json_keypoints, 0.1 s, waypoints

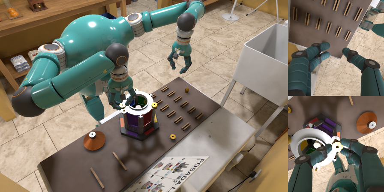R 430 -119 209, 0 -1 -100, -43 -90 1, 16, tips 0 -16 145, 12 17 147, -12 16 147. L 414 226 202, 0 1 -100, -95 -32 0, 26, tips 0 22 146, 12 -21 146, -12 -21 146. Base. Camera 847 -362 777, -51 44 -74, 65 76 0
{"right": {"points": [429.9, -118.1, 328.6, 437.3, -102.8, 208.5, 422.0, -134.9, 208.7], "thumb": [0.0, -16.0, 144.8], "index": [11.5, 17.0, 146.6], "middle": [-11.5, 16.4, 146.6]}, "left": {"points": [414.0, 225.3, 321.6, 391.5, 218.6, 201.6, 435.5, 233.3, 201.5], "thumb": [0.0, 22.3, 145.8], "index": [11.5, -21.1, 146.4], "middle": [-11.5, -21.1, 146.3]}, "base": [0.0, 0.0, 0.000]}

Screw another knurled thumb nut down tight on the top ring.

{"right": {"points": [434.0, -110.8, 319.5, 436.8, -106.1, 199.1, 427.6, -125.3, 200.1], "thumb": [0.0, -4.6, 140.1], "index": [11.5, 7.1, 143.5], "middle": [-11.5, 6.5, 143.4]}, "left": {"points": [414.2, 225.9, 321.5, 396.7, 219.8, 201.5, 431.4, 231.6, 201.4], "thumb": [0.0, 16.3, 144.8], "index": [11.5, -17.1, 146.4], "middle": [-11.5, -17.1, 146.3]}, "base": [-0.1, -0.3, 0.000]}
